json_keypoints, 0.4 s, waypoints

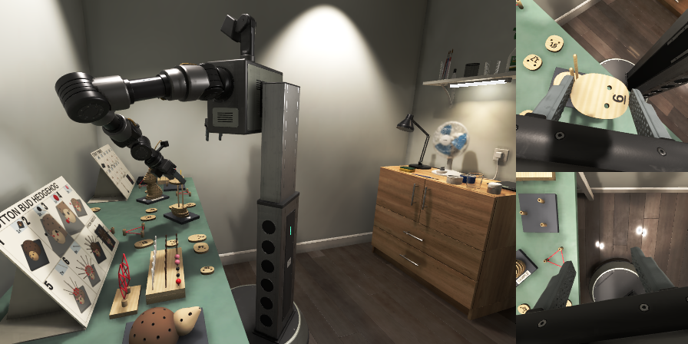R 442 -281 322, 22 -13 -97, -52 -86 0, 72. L 258 229 200, -13 -70 -71, -98 18 0, 71. Base. Camera -543 1042 480, 45 -87 -22, -89 -46 2
{"right": {"points": [416.2, -264.9, 438.0, 465.9, -241.8, 321.8, 418.3, -320.5, 322.2]}, "left": {"points": [273.1, 312.6, 284.7, 213.3, 237.2, 199.8, 302.7, 220.8, 200.1]}, "base": [0.0, 0.0, 0.000]}

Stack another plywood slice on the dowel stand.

{"right": {"points": [416.8, -265.2, 437.7, 466.5, -242.0, 321.5, 418.9, -320.7, 321.8]}, "left": {"points": [319.5, 257.0, 274.5, 264.0, 181.0, 189.8, 343.6, 166.0, 189.7]}, "base": [0.1, 0.0, 0.000]}
